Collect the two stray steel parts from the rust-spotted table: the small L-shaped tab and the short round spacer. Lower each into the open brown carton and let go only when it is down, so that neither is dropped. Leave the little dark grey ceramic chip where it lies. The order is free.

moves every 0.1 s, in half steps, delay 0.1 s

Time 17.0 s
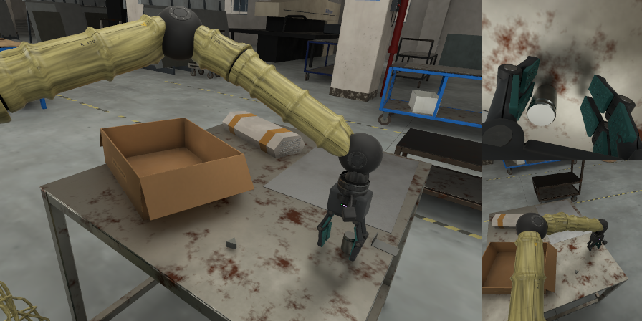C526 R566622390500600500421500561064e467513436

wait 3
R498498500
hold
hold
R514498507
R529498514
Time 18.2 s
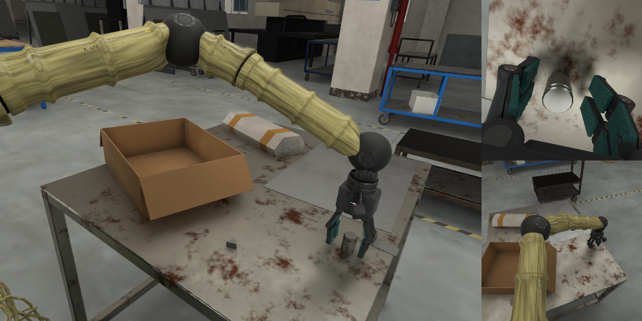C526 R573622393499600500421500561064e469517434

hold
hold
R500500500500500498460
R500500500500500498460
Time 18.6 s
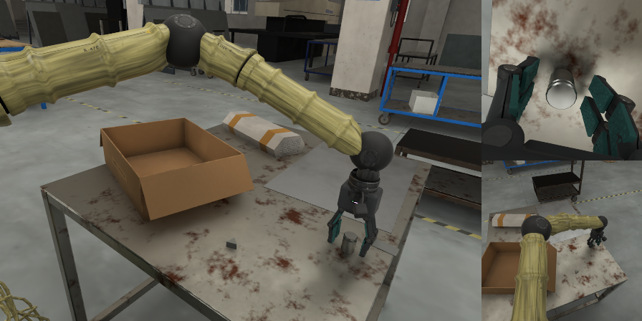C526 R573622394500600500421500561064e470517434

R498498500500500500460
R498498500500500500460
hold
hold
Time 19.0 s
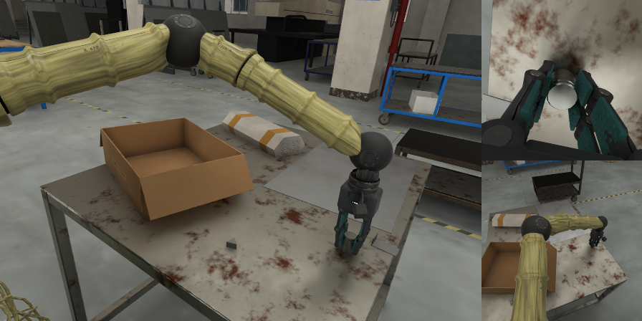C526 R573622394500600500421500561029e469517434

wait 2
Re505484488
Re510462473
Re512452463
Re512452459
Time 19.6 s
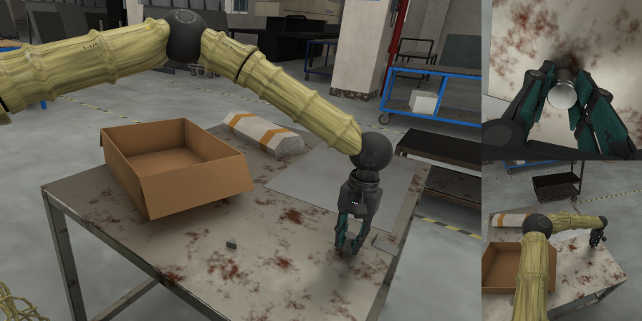C526 R573622394500600500421500561029e470513431

R500498500e513452455
Re513454453
R500496500e513458453
Re511460451
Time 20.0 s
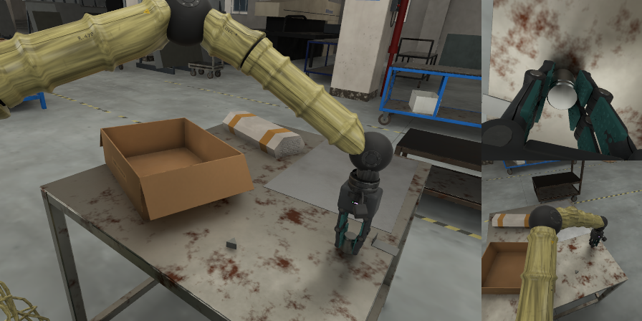C526 R573622394500600500420500561029e473503422

Re511464451
R498488500e509464452
R498470502e500462464
R492448506e487458485
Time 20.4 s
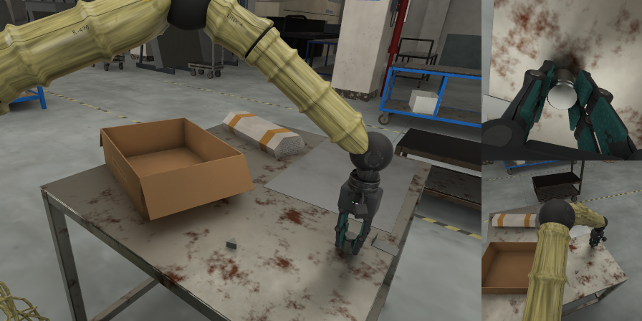C526 R573621394500600500420500561029e475495411

R481430513e472452504
R469420522e459444518
R450422535e446438529
R435434546e438436536
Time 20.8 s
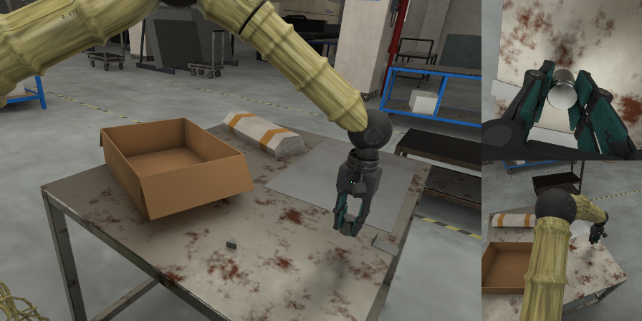C526 R570608396501600500420500561029e470484411

R425446554e434442540
R421456555e432448540
R418460557e430452540
R418460557e428456540
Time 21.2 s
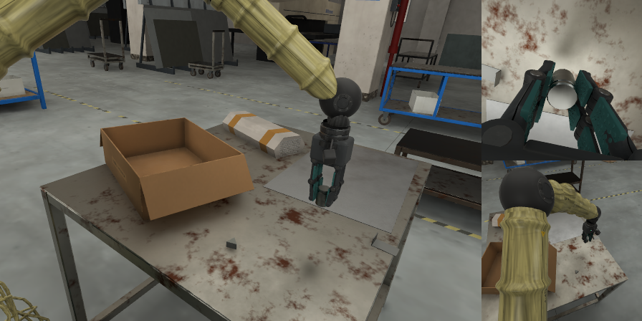C526 R554596407501600500420501561029e455470419

R418460559e424458540
R418460559e422462535
R418460559e420464535
R416464557e420468533
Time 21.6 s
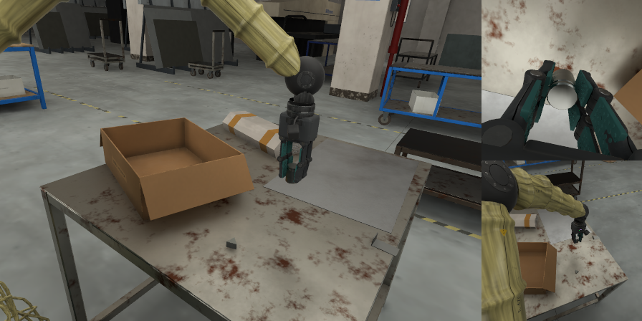C526 R537588420501600500420501560029e438460427

R416468559e420472531
R416472561e418478531
R416476561e418480531
R414480561e418484529
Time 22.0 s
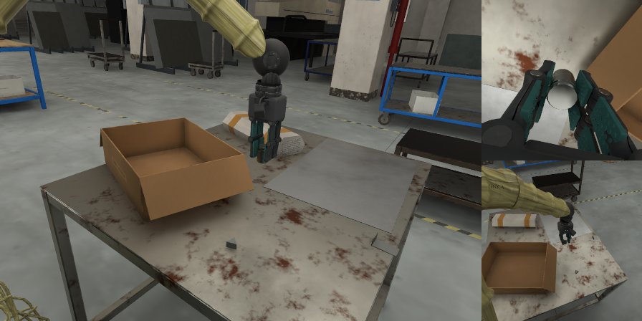C526 R518581433501600500420501561029e419454434

R414482561e416488527
R414488563e418490523
R414492563e434478500
R414498561e456462471
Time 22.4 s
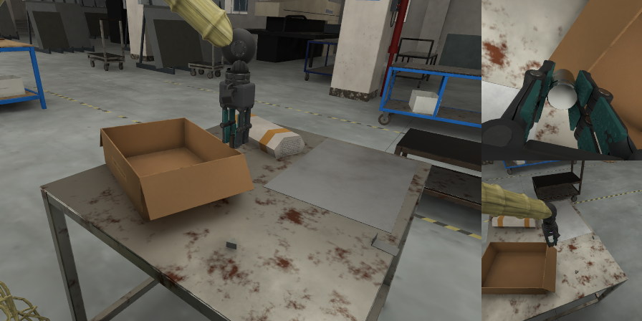C526 R500577446501600500420501561029e400451440

R414504559e472458458
R416516559e482468467
R424536558e493486486
R433556550e506502500
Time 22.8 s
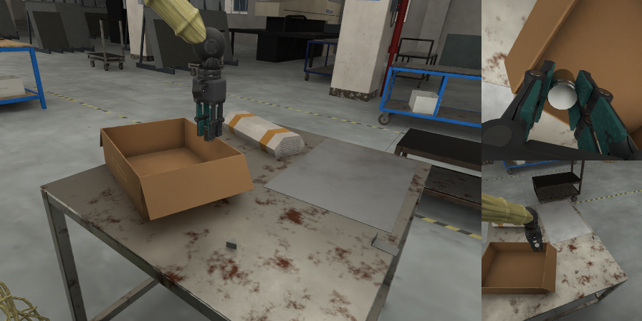C526 R481579459501600499420501560029e392443434

R446574541e513518517
R458586530e522530531
R469596522e534538536
R481594515502500500500
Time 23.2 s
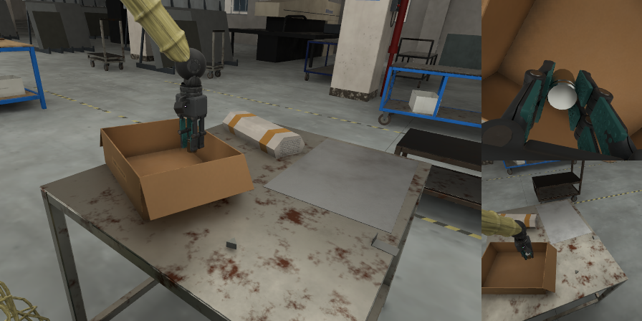C526 R468595468500600499420501560029e394447438

R490586507
R494572502e541536522
R496554500e535528512
R498534500e524518507
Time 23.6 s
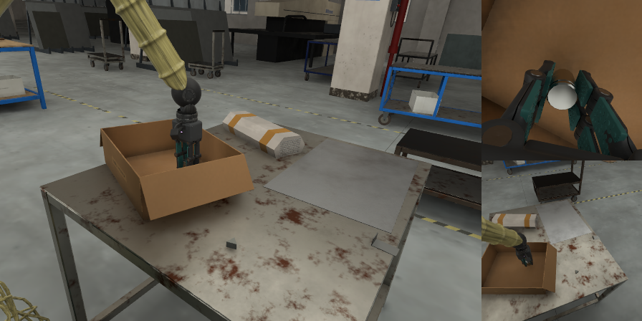C526 R465614471500600500420500560029e403457445

hold
hold
R500498500
hold
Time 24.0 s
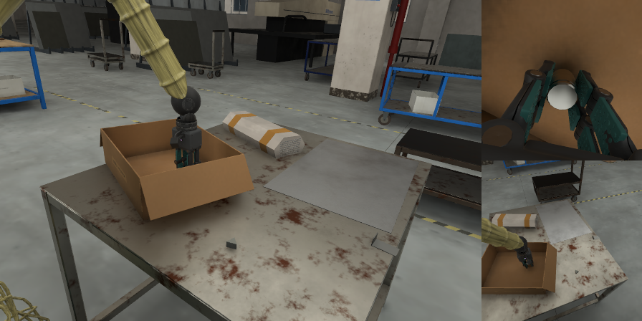C526 R465618471500600500420500560029e406459446

hold
hold
hold
R500500500
hold
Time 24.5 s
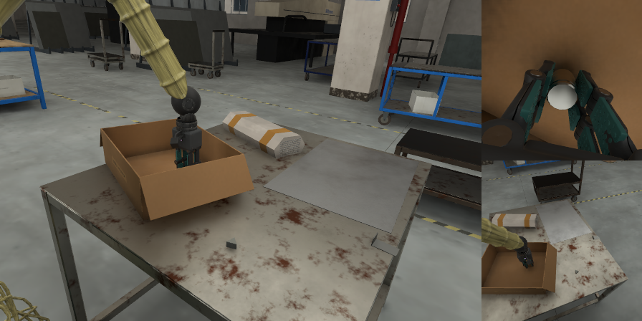C526 R465619471500600500420500560029e406459447

hold
hold
hold
R500504500
R500508500
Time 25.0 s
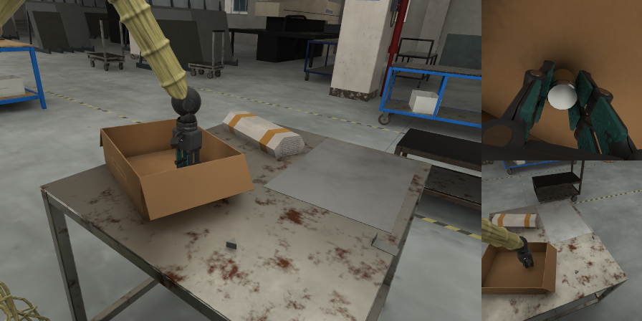C526 R465619471500600500420500560029e406459447

R500510500
R498510500
R498510500
R500498500
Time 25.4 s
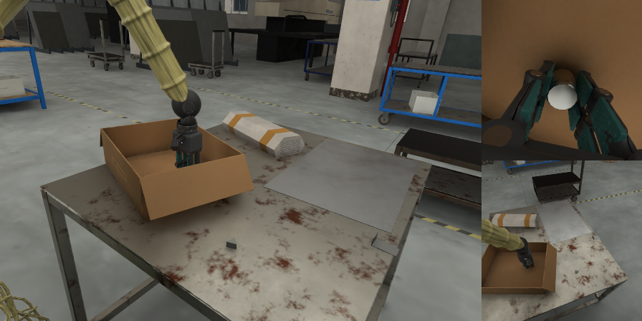C526 R465621471500600500420500560029e407460447

hold
hold
R498498500
R498498500
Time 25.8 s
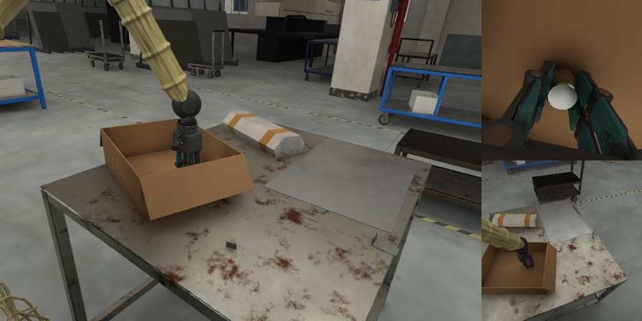C526 R465621471500600500420500560029e407461448

hold
R500500500500500500527
hold
hold
hold
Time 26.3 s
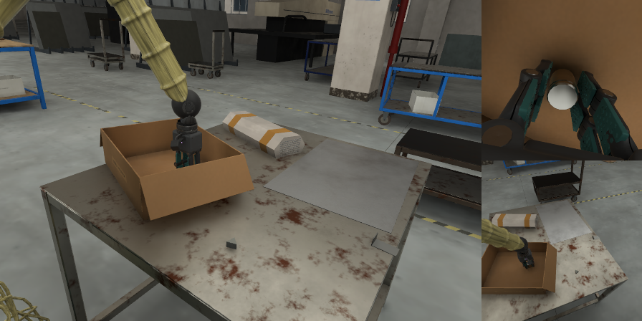C526 R465621471500600500420500560045e407461448

hold
hold
R500478500
R500454498e475474484
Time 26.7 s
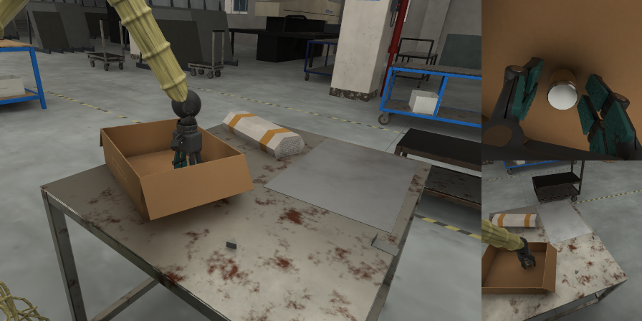C526 R465620471500600500420500560056e407461448

R502432496e465462476
R508418494e460458472
R519408491e460456468
R529402484e466458466
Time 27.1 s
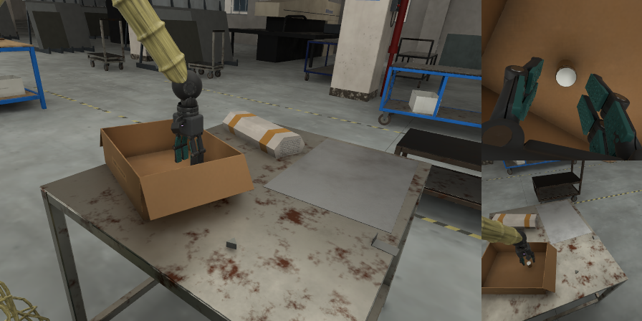C526 R467604470500600500420500560056e400453443

R544406475500502500500e482464463
R558418469e502472464
R572440460e515492483
R585460453e526506498
